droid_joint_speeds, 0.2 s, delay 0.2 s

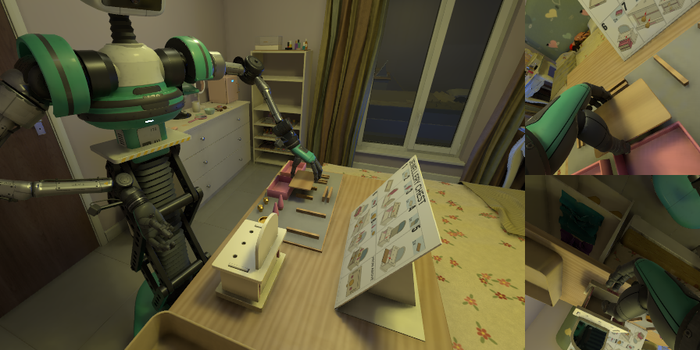R joints -6 55 -66 129 -42 -63 -91, 297 -151 96, 100 9 0, 0 0 -100, 24, tips 15 27 124, 24 66 125, 6 66 125, -10 40 66, -21 39 60. L joints 33 86 -71 110 26 -37 77, 398 424 79, 0 1 -100, -96 -27 0, 83, tips 16 2 125, 21 -96 126, 4 -96 125, -13 -96 121, -27 -94 107. Torso joints 398. Base. Camera 840 -406 575, -55 69 -46, 78 62 -1

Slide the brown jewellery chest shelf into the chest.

[0.00, 0.00, 0.00, 0.00, 0.01, 0.00, 0.00, 0.75, 0.000, 0.000, 0.000, 0.000, 0.000, 0.000, 0.000, 0.000, 0.000, 0.000, 0.000, 0.000, 0.000, 0.000, 0.000, -0.15, 0.05, -0.12, 0.68, -0.56, -0.54, 0.58, 0.29, 0.000, 0.000, 0.000, 0.000, 0.000, 0.000, 0.000, 0.000, 0.000, 0.000, 0.000, 0.000, 0.000, 0.000, 0.000, 0.000, 0.000, 0.000, 0.00]
